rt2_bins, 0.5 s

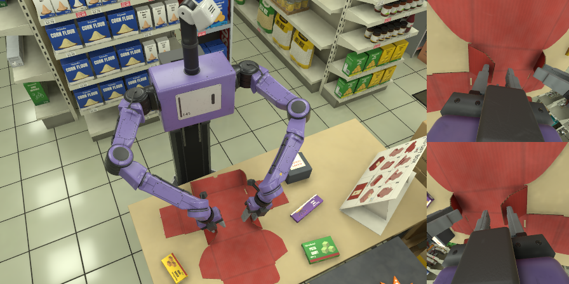R 546 -77 871, 2 36 -93, -5 -93 -36, 40. L 554 62 871, -3 -35 -93, -5 -93 36, 39. Base. Camera 1141 -296 2181, -60 21 -77, 35 94 -1

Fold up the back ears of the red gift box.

0 128 131 105 134 128 128 148 128 125 105 122 129 128 148 128 128 128
